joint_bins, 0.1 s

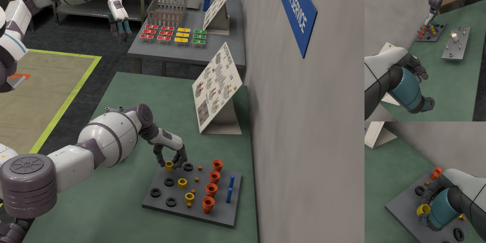R joints 128 31 -102 105 56 -66 75, 781 24 67, 0 0 -100, 98 17 0, 21, tips 21 36 153, 34 76 155, 9 79 154. L joints 104 109 -53 110 126 -78 -39, 453 578 303, 0 0 -100, -71 71 0, 50, tips 21 -23 153, 30 -93 155, 6 -94 154. Torso joints 376. Base. Camera 888 -952 981, -6 81 -59, 99 12 6

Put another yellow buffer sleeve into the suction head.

133 129 130 136 132 122 132 14 128 128 128 128 128 128 128 128 128 128 128 129 128 128 127 128 106 128 128 128 128 128 128 128 128 128 127 128 128 128
